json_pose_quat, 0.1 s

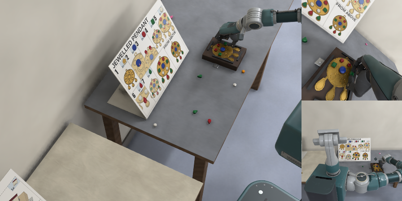R 570 -354 35, -1 0 -100, 99 14 -1, 5, tips 17 32 107, 18 59 108, 7 45 64, -10 42 57, -21 41 52. Base. Camera -24 870 1471, 38 -44 -81, -78 -62 -3
{"arm": {"position": [0.570, -0.354, 0.035], "rotation": [0.002, -0.656, -0.754, 0.003], "gripper": 0.005, "thumb": [0.017, 0.032, 0.107], "index": [0.018, 0.059, 0.108], "middle": [0.007, 0.045, 0.064], "ring": [-0.010, 0.042, 0.057], "little": [-0.021, 0.041, 0.052]}, "base": [0.000, 0.000, 0.000]}

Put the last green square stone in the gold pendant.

{"arm": {"position": [0.570, -0.354, 0.040], "gripper": 0.008, "thumb": [0.017, 0.030, 0.107], "index": [0.018, 0.061, 0.108], "ring": [-0.010, 0.041, 0.057], "little": [-0.021, 0.040, 0.052]}}
